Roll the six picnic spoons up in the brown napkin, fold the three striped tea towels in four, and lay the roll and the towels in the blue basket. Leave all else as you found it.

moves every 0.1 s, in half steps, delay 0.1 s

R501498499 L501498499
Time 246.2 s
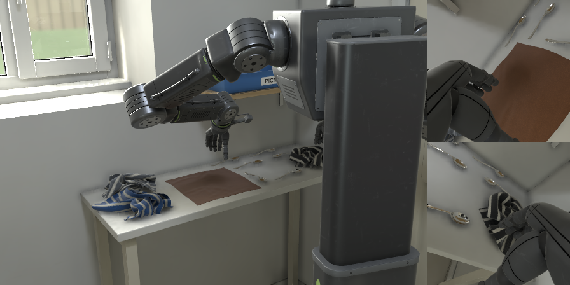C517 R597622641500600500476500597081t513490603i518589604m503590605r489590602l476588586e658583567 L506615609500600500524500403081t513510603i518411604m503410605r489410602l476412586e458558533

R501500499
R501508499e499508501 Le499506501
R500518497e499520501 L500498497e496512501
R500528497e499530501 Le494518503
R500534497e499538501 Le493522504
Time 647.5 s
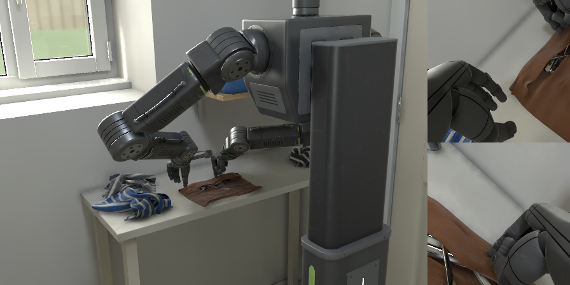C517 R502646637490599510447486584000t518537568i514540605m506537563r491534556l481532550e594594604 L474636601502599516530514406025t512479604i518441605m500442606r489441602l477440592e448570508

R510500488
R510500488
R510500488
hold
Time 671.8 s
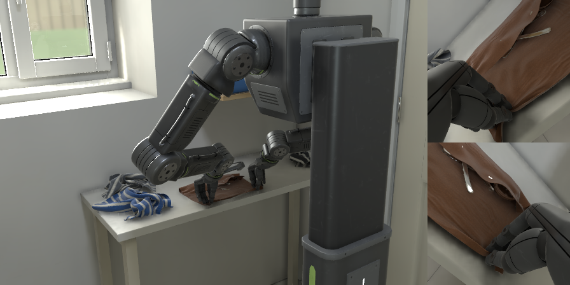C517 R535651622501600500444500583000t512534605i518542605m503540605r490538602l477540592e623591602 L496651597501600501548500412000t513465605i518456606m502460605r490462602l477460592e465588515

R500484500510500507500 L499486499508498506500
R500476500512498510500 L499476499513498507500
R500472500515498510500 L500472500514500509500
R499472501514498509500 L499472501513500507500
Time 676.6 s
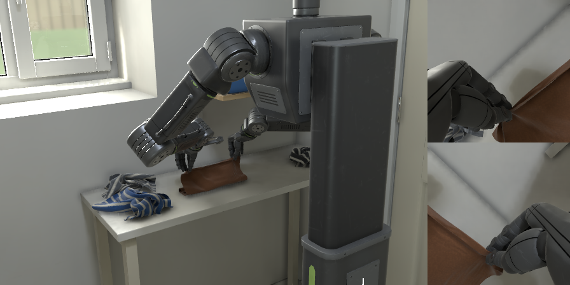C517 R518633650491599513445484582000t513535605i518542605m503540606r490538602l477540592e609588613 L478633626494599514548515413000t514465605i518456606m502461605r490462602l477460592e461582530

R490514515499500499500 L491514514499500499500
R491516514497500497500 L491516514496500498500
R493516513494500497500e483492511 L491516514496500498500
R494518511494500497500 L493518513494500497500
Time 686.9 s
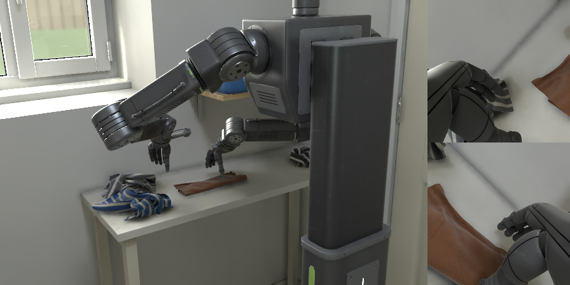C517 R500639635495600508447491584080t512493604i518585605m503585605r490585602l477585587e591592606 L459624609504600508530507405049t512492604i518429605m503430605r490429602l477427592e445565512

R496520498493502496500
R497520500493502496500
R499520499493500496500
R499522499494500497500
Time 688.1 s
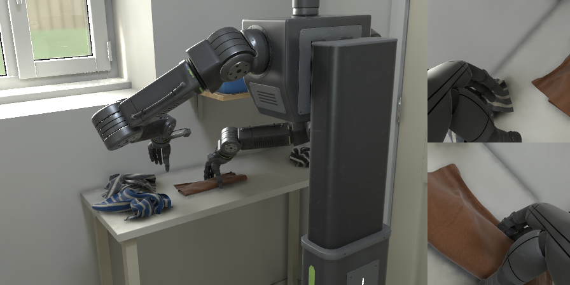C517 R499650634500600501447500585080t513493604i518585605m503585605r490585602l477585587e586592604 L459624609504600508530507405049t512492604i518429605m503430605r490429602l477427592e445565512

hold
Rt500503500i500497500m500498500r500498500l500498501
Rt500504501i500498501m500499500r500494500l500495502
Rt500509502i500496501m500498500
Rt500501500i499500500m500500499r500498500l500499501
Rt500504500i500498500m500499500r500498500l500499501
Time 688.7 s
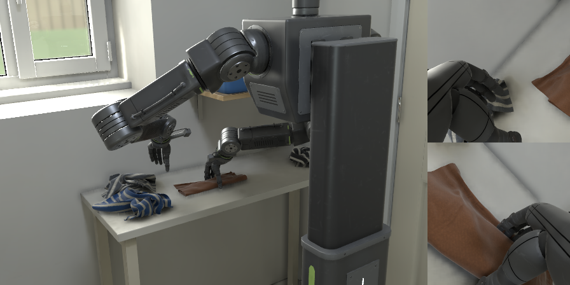C517 R499650635500600501447499585071t513499606i518582606m503584605r490580602l477580589e586592604 L459624609504600508530507405049t512492604i518429605m503430605r490429602l477427592e445565512

Rt500507500i500496500m500498500
Rt500498499i500500499m500497500r500499500l500501500
R503498497t500497499i500502499m500499500r500499500l500499501
Rt500501500i500499500m500498500r500497500l500497501
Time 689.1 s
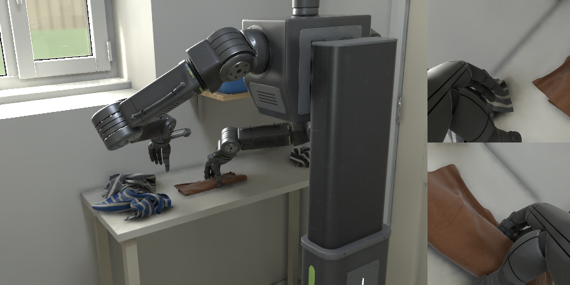C517 R499650635500600501447499585067t513501605i518580606m503581605r490579602l477581590e586592604 L459624609504600508530507405049t512492604i518429605m503430605r490429602l477427592e445565512

Rt500499500i500498500m500498500r500501500l500499500
Rt500503500r500497500l500498501
Rt500499499m500498500r500499500l500500501
Rt500499500m500499500r500496500l500497501
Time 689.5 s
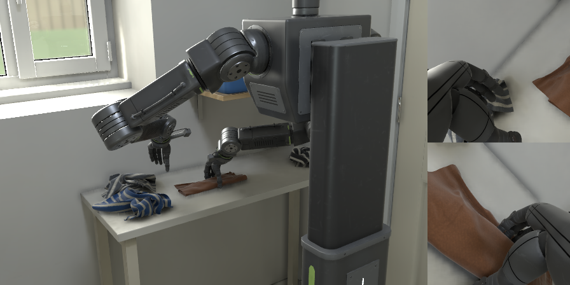C517 R499650634500600501447499585065t513502605i518579605m503579605r490577602l476579590e586592604 L459624609504600508530507405049t512492604i518429605m503430605r490429602l477427592e445565512

Rt500505500i500496500m500497500r500496500l501496501
Rt500501500i500501500m500499500r500499500l500501500
Rt500505500i500498500m500499500r500499500l500502500
Rt500499500m500499500r500502500l499505498
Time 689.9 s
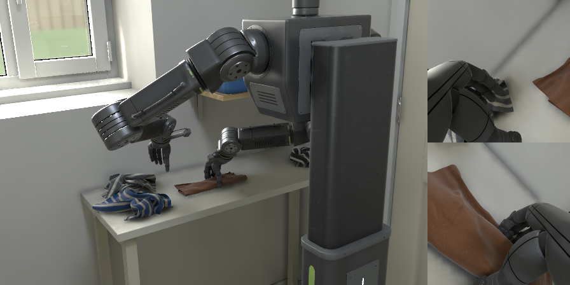C517 R499650634500600501447499585062t513503605i518578605m503577605r490574602l477574592e586592604 L459624609504600508530507405049t512492604i518429605m503430605r490429602l477427592e445565512

Rt500503500i500497500r500498500l500499500
Rt500508500i500495500m500497500r500497500l500498500
Rt500512500i500494500m500496500l500497501
Rt500511499i500494500m500495500r500496500l500497500
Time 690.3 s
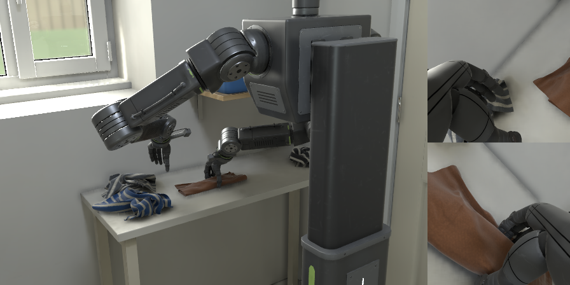C517 R499650634500600501447499585054t513509605i518574605m503575605r490573602l477574591e586592604 L459624609504600508530507405049t512492604i518429605m503430605r490429602l477427592e445565512

Rt500510499i500493500m500494500r500494500l500495500
Rt500507499i500493500m500493500r500493500l500493500
R503500497t501508499i500493500m500493500r500493500l500493500
Rt500505499i500495499m500494499r500493500l500494500
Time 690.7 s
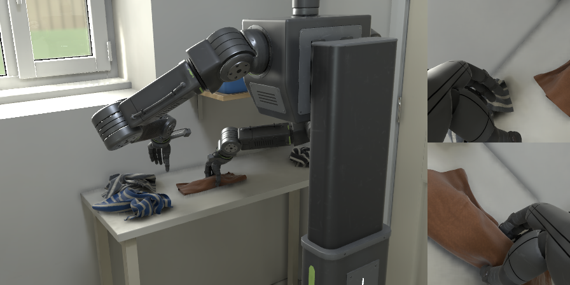C517 R499650634500600501447499585035t513519604i517566605m503568605r490567602l477568592e586592604 L459624609504600508530507405049t512492604i518429605m503430605r490429602l477427592e445565512

Rt500506499i500494499m500494499r500493500l500494500
Rt500503500i500496500m500496500r500493500l500495500
R504498499t500506499i500496500m500496500
Rt500505499i500497500m500497500r500495499l500497500
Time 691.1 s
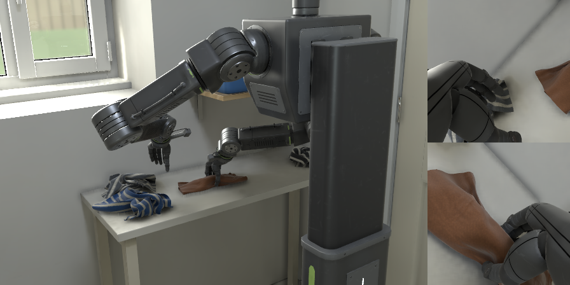C517 R499650634500600501447499585025t513523604i517560605m504561605r490560603l477561592e586592604 L459624609504600508530507405049t512492604i518429605m503430605r490429602l477427592e445565512

Rt500503499m500497500r500495499l500497500
Rt500500501l500496500
Rr500496500
Rt500499500
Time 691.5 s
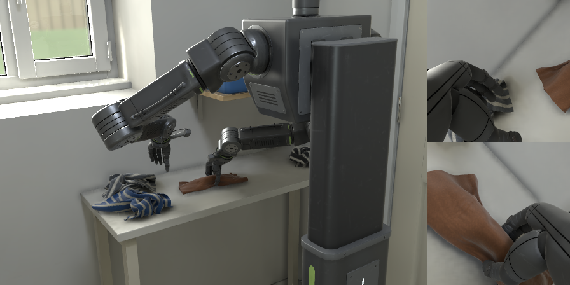C517 R499650634500600501447499585021t513524604i517558605m504558605r490557602l477557592e586592604 L459624609504600508530507405049t512492604i518429605m503430605r490429602l477427592e445565512

Rm500499500r500497500l500498500
Rr500497500
hold
Rt500500501
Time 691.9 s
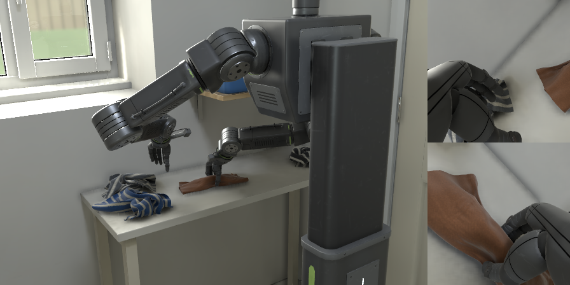C517 R499650634500600501447499585022t513523604i517558605m504557605r490555603l477555592e586592604 L459624609504600508530507405049t512492604i518429605m503430605r490429602l477427592e445565512

hold
Rt500502500
Rt500507499i500497500m500499500
Rm500498500l500499500
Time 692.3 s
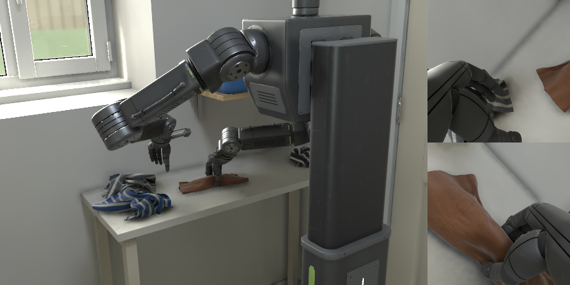C517 R499650634500600501447499585022t513523604i517557605m504557605r490554603l477555592e586592604 L459624609504600508530507405049t512492604i518429605m503430605r490429602l477427592e445565512

R501502499i500497500r500498499
Rt500506498i500497499m500498500r500497499l500498500
Ri500497499m500498500r500497499
Rr500497500
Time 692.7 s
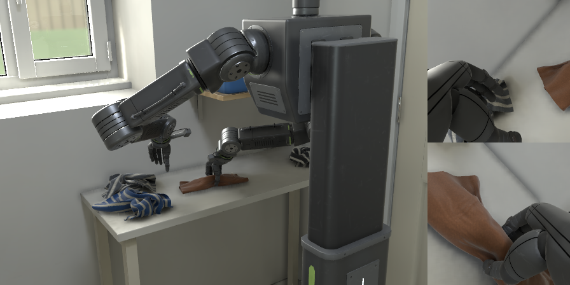C517 R499650634500600501447499585017t513526604i517555605m504555605r490554602l476554592e586592604 L459624609504600508530507405049t512492604i518429605m503430605r490429602l477427592e445565512

hold
hold
hold
hold
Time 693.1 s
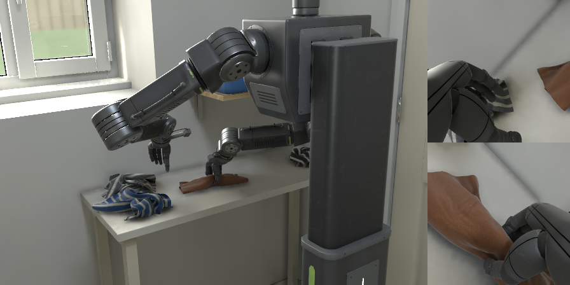C517 R499650634500600501447499585015t513527603i517555605m504555605r489553603l476553592e586592604 L459624609504600508530507405049t512492604i518429605m503430605r490429602l477427592e445565512

hold
hold
R503500500
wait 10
R503496500
R503494500499500501500
R503492500i500498500
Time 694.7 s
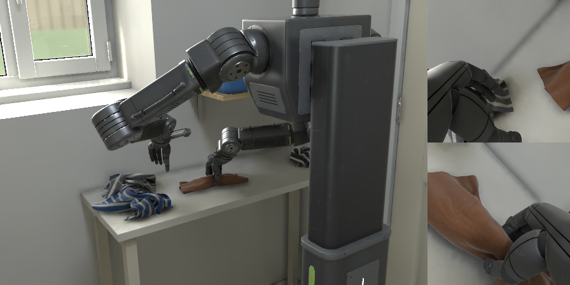C517 R499650634500600501447500585014t513527603i517554604m504554605r489552603l476553592e586592604 L459624609504600508530507405049t512492604i518429605m503430605r490429602l477427592e445565512

R503492500
R501490499t500503500
R501490499t500504500i500498500m500499500l500499500
R501490499t501505499i500497499m500498499r500498499
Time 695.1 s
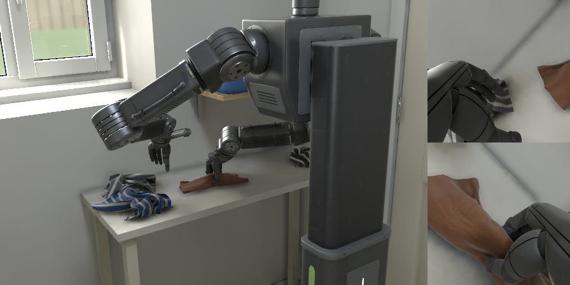C517 R499649634500600500447500585011t513530603i517553605m504554605r489552603l476553592e586592604 L459624609504600508530507405049t512492604i518429605m503430605r490429602l477427592e445565512

R503490500t501505498i500497499l500498500
R503490500t501505499i500497500m500497500r500497500
R501488501t500504499i500497500
R501488501
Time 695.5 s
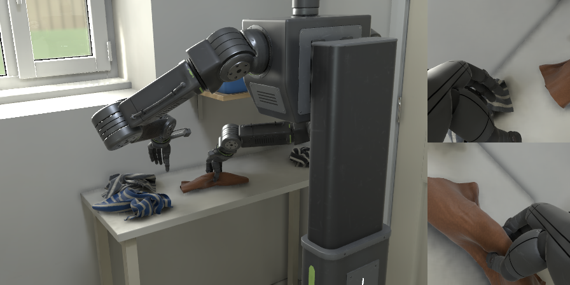C517 R499648634500600500447500585004t514534602i517550604m504551604r489550602l476551592e587592605 L459624609504600508530507405049t512492604i518429605m503430605r490429602l477427592e445565512

R501486501501500501500t500504499i500496499m500498500r500498500l501498500
R501486501t500505499
R501484501503500503500t500506498i500496499m500498499r500498500l500498500
R501484501t501508497i500495498m500497499r500498499l500498500
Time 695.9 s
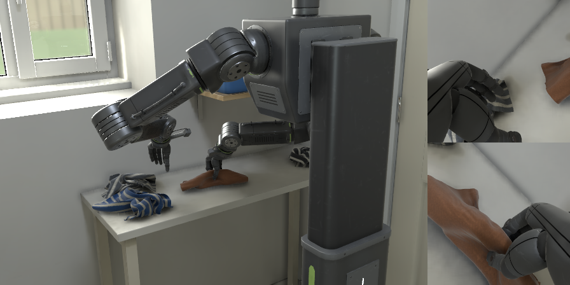C517 R499645634499600501447499585000t514536602i518549604m504549604r489548603l477549592e587592605 L459624609504600508530507405049t512492604i518429605m503430605r490429602l477427592e445565512

R501484501t501510496i500493498m500497499r500497499l500498500
R501486501501500501500t501511495i499492497m500497499
R501486501t501512495i499491497m500497499
R503490500503500500500m500497499l500499500
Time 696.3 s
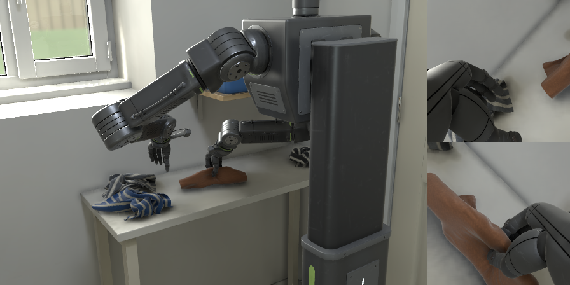C517 R499643635498600502447498585000t513538602i517549605m504548604r489546602l477547592e587592606 L459624609504600508530507405049t512492604i518429605m503430605r490429602l477427592e445565512

Rm500497499
R501496499t501512495i500490497r500499500l500499500
Rm500496499
Rl500499500
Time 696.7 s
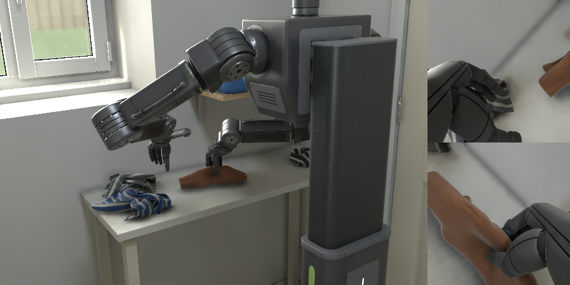C517 R498642635498600503447497585000t513538602i518549605m503547604r489545602l477547592e588592606 L459624609504600508530507405049t512492604i518429605m503430605r490429602l477427592e445565512

Rt502513494i499489496r500498500l500499500
Rm500496498
Rl500499500
hold
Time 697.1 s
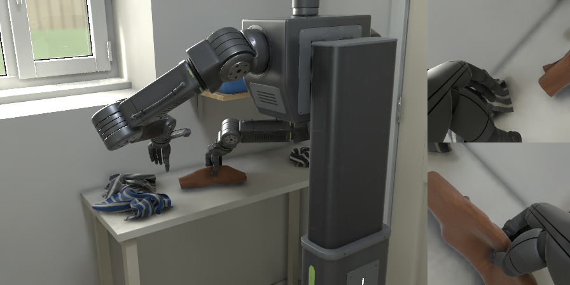C517 R498642635498600503447497585000t513538602i517549605m503547604r489544602l477546592e587592606 L459624609504600508530507405049t512492604i518429605m503430605r490429602l477427592e445565512

hold
hold
hold
hold
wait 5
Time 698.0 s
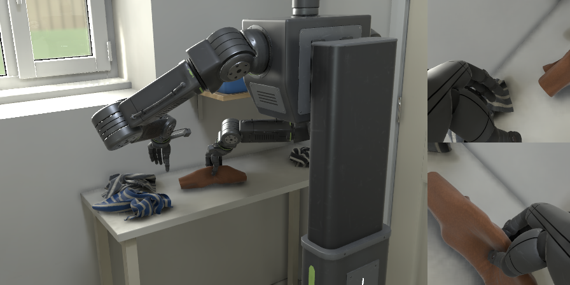C517 R498642635498600503447497585000t513538602i517549605m503547604r489544602l476545592e587592606 L459624609504600508530507405049t512492604i518429605m503430605r490429602l477427592e445565512

hold
hold
hold
hold
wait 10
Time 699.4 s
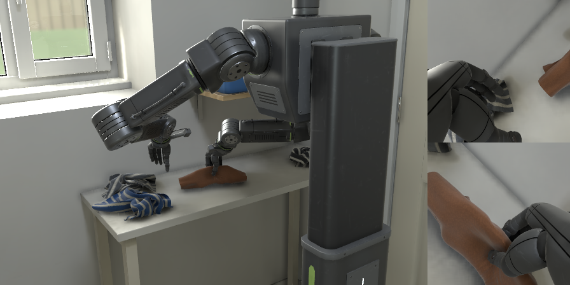C517 R498642635498600503447497585000t513538602i517549605m503547604r489544602l476545592e587592606 L459624609504600508530507405049t512492604i518429605m503430605r490429602l477427592e445565512

hold
hold
hold
hold
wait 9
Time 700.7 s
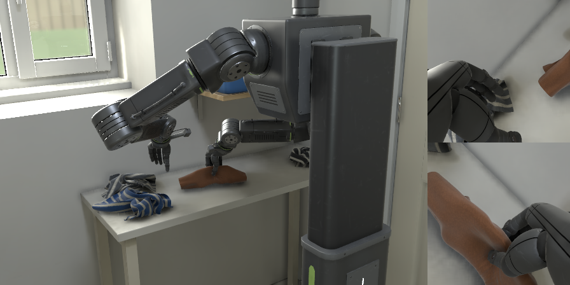C517 R498642635498600503447497585000t513538602i517549605m503547604r489544602l476545592e587592606 L459624609504600508530507405049t512492604i518429605m503430605r490429602l477427592e445565512

hold
hold
hold
hold
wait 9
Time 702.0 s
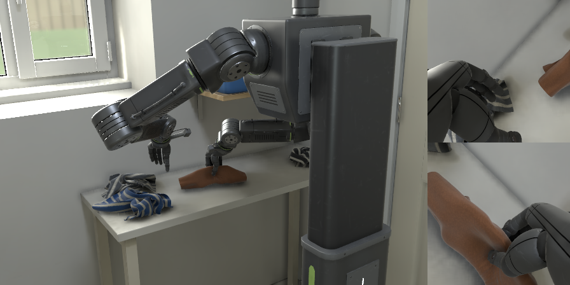C517 R498642635498600503447497585000t513538602i517549605m503547604r489544602l476545592e587592606 L459624609504600508530507405049t512492604i518429605m503430605r490429602l477427592e445565512

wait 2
R508492506503498503500
R514486515504496504500
R518482522505494506500e525492521
R521482525507494504500
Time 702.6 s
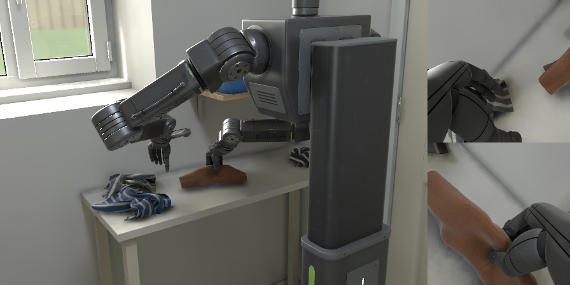C517 R499641636497600504446495584000t513538602i517549605m503547604r489544602l476545592e589592606 L459624609504600508530507405049t512492604i518429605m503430605r490429602l477427592e445565512

R522482526506494503500
R526486528506494503500
R530490532
R536494535503498503500
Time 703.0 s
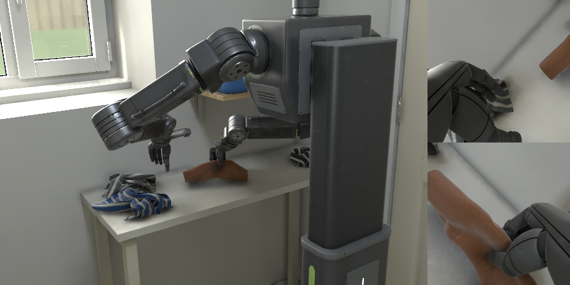C517 R502639641495600507443491582000t513538602i517549605m503547604r489544602l477545592e594590610 L459624609504600508530507405049t512492604i518429605m503430605r490429602l477427592e445565512

R537496536503498503500
R539496538
R540498539
R540498539503498503500
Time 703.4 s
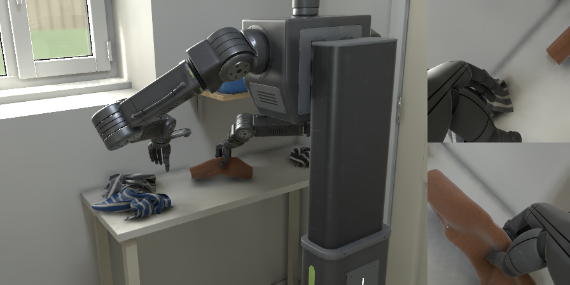C517 R508638647493599508442489581000t513538602i517549605m503547604r489544602l477545592e600589612 L459624609504600508530507405049t512492604i518429605m503430605r490429602l477427592e445565512

R541498541
R541498538504498502500e533484518
R541498538
R540498539504498502500
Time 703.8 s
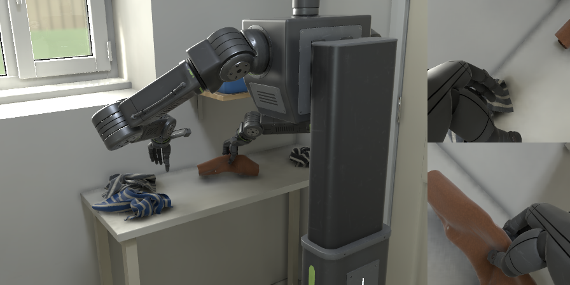C517 R515638654492599510441488580000t513538602i517549605m503547604r489544602l477545592e605587614 L459624609504600508530507405049t512492604i518429605m503430605r490429602l477427592e445565512

R540498539
R540498539503498503500
R540498539
R540498539503498503500
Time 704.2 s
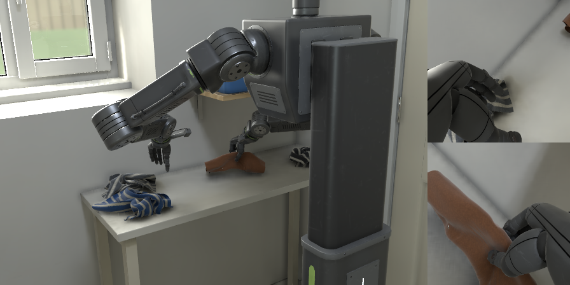C517 R521638661491599511441486579000t513538602i517549605m503547604r489544602l477545592e611584617 L459624609504600508530507405049t512492604i518429605m503430605r490429602l477427592e445565512

R540498539
R540498539
R539498538504498502500
R539500538
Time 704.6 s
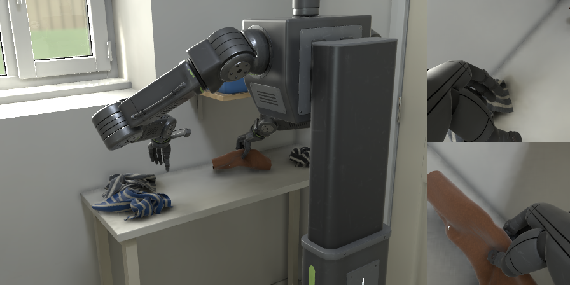C517 R528638669490599512440484578000t513538602i517549605m503547604r489544602l477545592e615582619 L459624609504600508530507405049t512492604i518429605m503430605r490429602l477427592e445565512

R534502536
R532504536501500501500
R526506533
R523508533
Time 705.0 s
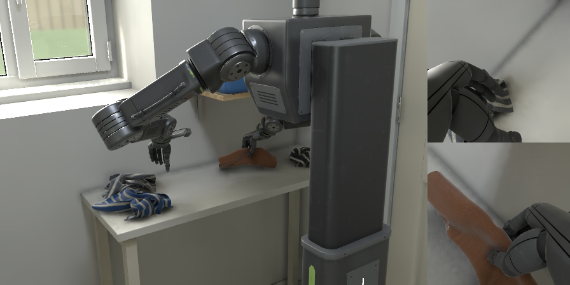C517 R534639675489598514440483578000t513538602i517549605m503547604r489544602l477545592e618579620 L459624609504600508530507405049t512492604i518429605m503430605r490429602l477427592e445565512

R520508533
R517508533
R512508530
R505506526
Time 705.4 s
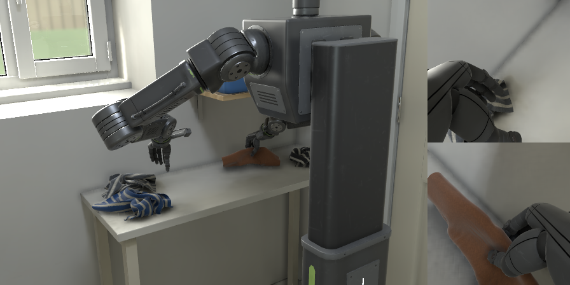C517 R537641682489598514440482578000t513538602i517549605m503546604r489544602l477545592e618578622 L459624609504600508530507405049t512492604i518429605m503430605r490429602l477427592e445565512

R499504523
R495504521
R492504521
R491504520
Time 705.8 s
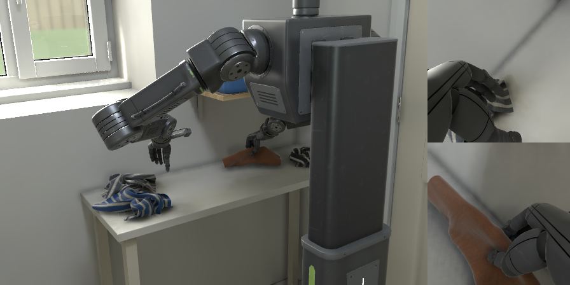C517 R537642686489598514440482578000t513538602i517549605m503546604r489543602l477545592e615577623 L459624609504600508530507405049t512492604i518429605m503430605r490429602l477427592e445565512

R491504520
R492502521
R491502520
R491502520
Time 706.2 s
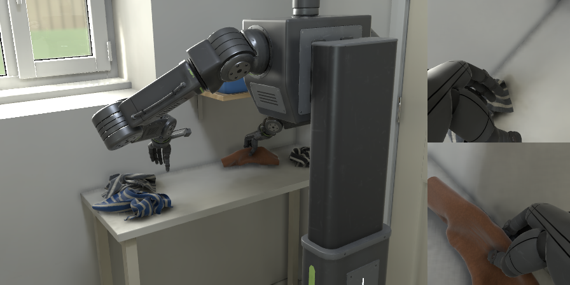C517 R535643690489598514440482578000t513538602i517549605m503546604r489543602l477545592e611577625 L459624609504600508530507405049t512492604i518429605m503430605r490429602l477427592e445565512

hold
R497500506
hold
hold
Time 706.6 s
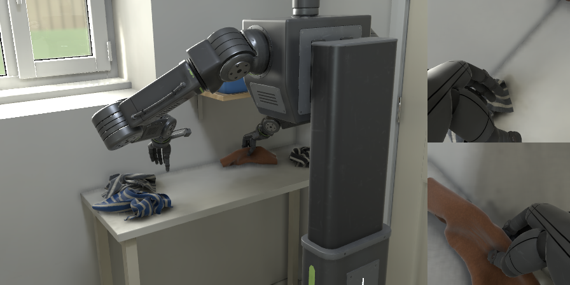C517 R534644693489598514440482578000t513538602i517549605m503546604r489543602l477545592e608576626 L459624610504600508530507405049t512492604i518429605m503430605r490429602l477427592e445565512

hold
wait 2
R497494497501498501500
R492490497504496502500
R487488495507496504500
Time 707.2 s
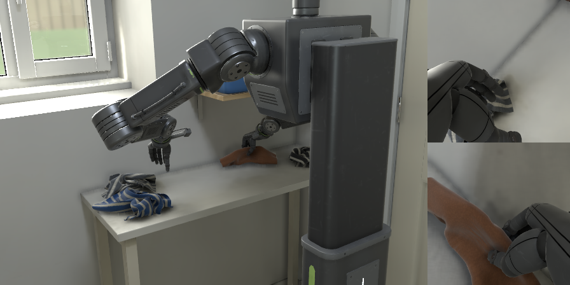C517 R534644693488598514439482577000t513538602i517549605m503546604r489543602l477545592e608576626 L459624609504600508530507405049t512492604i518429605m503430605r490429602l477427592e445565512

R486488497507496504500
R485490495505496506500
R486492497507496504500
R485494495504496504500
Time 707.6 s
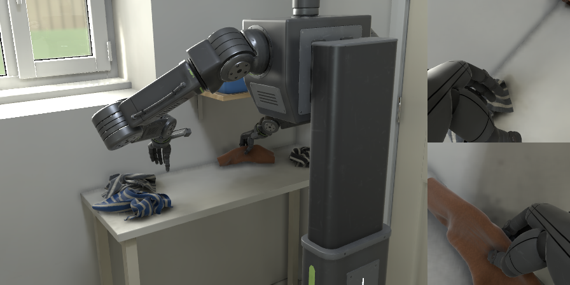C517 R531642693485597517438477575000t513538602i517549605m503546604r489543602l477545592e607577625 L459624609504600508530507405049t512492604i518429605m503430605r490429602l477427592e445565512

R485496495504496504500
R483498494
R483500494503498503500
R485500495504498502500
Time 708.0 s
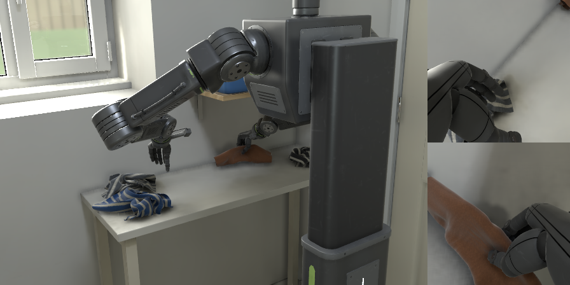C517 R528642692483597519437474573000t513538602i517549605m503546604r489543602l477545592e606577625 L459624609504600508530507405049t512492604i518429605m503430605r490429602l477427592e445565512

R485500495504498502500
R485500495504496502500
R485502495503496503500
R487504498503498503500
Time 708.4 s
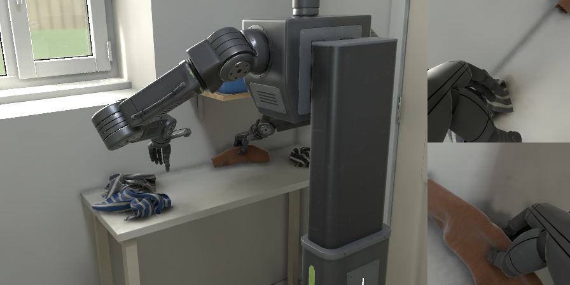C517 R525642692482596521436472572000t513538602i517549605m503546604r489543602l477545592e604578624 L459624609504600508530507405049t512492604i518429605m503430605r490429602l477427592e445565512

R489506500
R490508501
R491510503
R493512501
